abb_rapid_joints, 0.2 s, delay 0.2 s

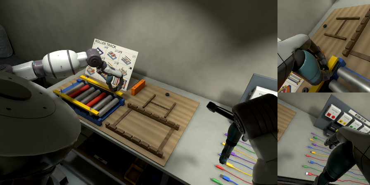R joints 104 59 -45 126 -111 102 -126, 635 -257 320, 0 0 -100, 100 0 0, 119, tips 21 -14 152, 30 130 154, 6 130 155. L joints 85 79 -51 105 81 -60 7, 709 474 126, 0 0 -100, -95 31 0, 19, tips 25 -39 153, 29 -78 154, 6 -77 154. Torso joints 413. Base. Camera 128 -288 795, 59 55 -59, 72 -70 6
T_ROB_R: MoveAbsJ [104.5,59.5,-45.1,125.7,-110.8,101.5,-125.8], vmax, fine, tool0;
T_ROB_R: g_MoveTo 119.0;
T_ROB_R: Set_thumb [21.3,-13.6,151.9];
T_ROB_R: Set_index [29.9,129.6,153.6];
T_ROB_R: Set_middle [5.8,130.2,154.5];
T_ROB_L: MoveAbsJ [84.5,78.5,-51.1,105.0,80.9,-59.7,6.8], vmax, fine, tool0;
T_ROB_L: g_MoveTo 18.6;
T_ROB_L: Set_thumb [24.9,-38.7,152.8];
T_ROB_L: Set_index [29.4,-78.0,154.2];
T_ROB_L: Set_middle [5.9,-77.4,153.6];
Set_torso [413.4];
Set_base [0.0,0.0,0.0];

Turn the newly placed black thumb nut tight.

T_ROB_R: MoveAbsJ [104.7,59.3,-45.0,125.6,-110.7,101.7,-125.9], vmax, fine, tool0;
T_ROB_R: Set_thumb [21.2,-13.5,151.9];
T_ROB_L: MoveAbsJ [87.7,72.7,-50.6,91.4,105.8,-71.9,-43.3], vmax, fine, tool0;
T_ROB_L: g_MoveTo 0.5;
T_ROB_L: Set_thumb [22.4,-64.6,143.5];
T_ROB_L: Set_index [29.1,-58.5,147.3];
T_ROB_L: Set_middle [6.6,-69.9,150.7];
Set_torso [411.9];
